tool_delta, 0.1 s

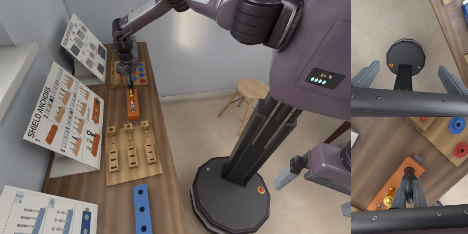R -213 618 796, 0 100 0, 55 0 83, 11. L 277 346 120, 0 100 0, -92 0 39, 110. Base. Camera 730, 4 75 67, 100 -5 0

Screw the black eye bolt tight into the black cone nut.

R500501505500499560489 L500502500500500500500 B500500500
